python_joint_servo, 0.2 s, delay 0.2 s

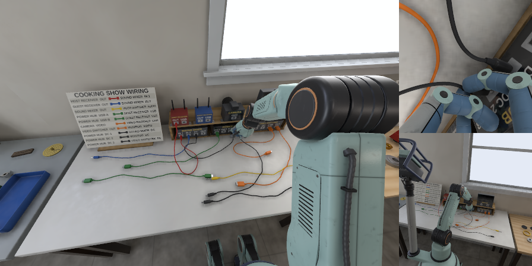R joints 12 25 98 11 26 -17, 568 -108 25, 36 -2 -93, 93 -6 36, 13, tips 0 27 99, 8 0 129, -8 1 130. Torso joints 164. Base. Head -8 45. Camera 60 199 596, 70 -10 -71, -14 -99 0
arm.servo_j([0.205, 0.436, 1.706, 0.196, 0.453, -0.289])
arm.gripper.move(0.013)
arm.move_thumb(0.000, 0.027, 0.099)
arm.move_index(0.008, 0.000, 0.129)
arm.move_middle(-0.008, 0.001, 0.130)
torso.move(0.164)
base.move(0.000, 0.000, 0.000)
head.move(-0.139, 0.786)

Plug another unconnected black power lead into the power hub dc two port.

arm.servo_j([0.206, 0.461, 1.670, 0.235, 0.442, -0.355])
arm.gripper.move(0.000)
arm.move_index(-0.003, 0.000, 0.123)
arm.move_middle(0.005, 0.002, 0.122)
head.move(-0.139, 0.788)
